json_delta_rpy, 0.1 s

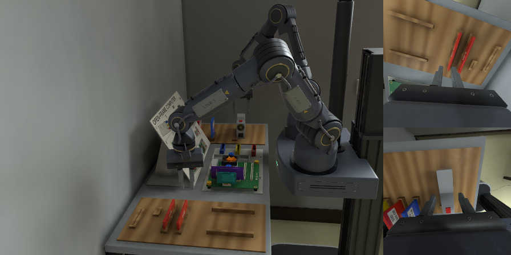R 334 -405 117, 0 0 -100, -100 -2 0, 56. L 472 344 110, -1 -1 -100, 98 18 -1, 20. Base. Camera 257 1326 679, 18 -92 -35, -98 -17 -5

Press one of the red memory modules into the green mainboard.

{"left": {"position": {"x": 3.8, "y": 7.7, "z": -5.0}, "rotation": {"roll": 0.3, "pitch": -0.2, "yaw": -3.3}}}
